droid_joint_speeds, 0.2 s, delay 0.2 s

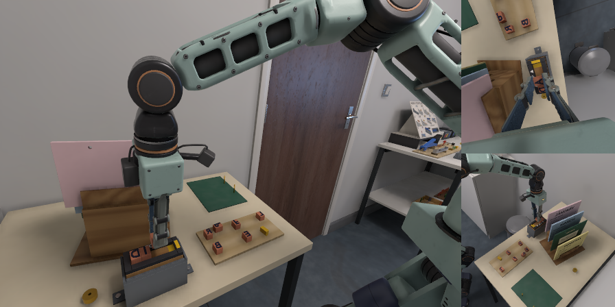R joints 6 49 29 73 -33 62 -11, 650 80 138, 9 -11 -99, -63 77 -14, 22. Torso joints 334. Base. Camera 480 392 433, 12 -93 -35, -99 -15 7

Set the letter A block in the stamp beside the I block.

[-0.01, 0.05, -0.03, 0.03, -0.02, -0.08, 0.02, 1.00, 0.000, 0.000, 0.000, 0.00]
